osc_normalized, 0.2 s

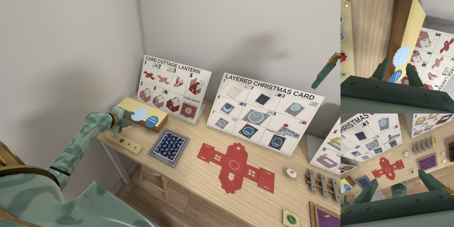R 604 -215 418, 0 0 -100, -17 -99 0, 110. L 457 466 93, 76 0 -65, 65 -1 76, 50. Base. Head 29 46. Camera 107 39 659, 61 33 -72, 48 -88 0

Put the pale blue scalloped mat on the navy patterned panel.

[0.000, 0.000, 0.000, 0.000, 0.000, 0.000, -1.00, 0.076, -0.002, -0.047, 0.000, -0.001, 0.010, 0.09, 0.000, 0.000, 0.000, 0.000, 0.000]
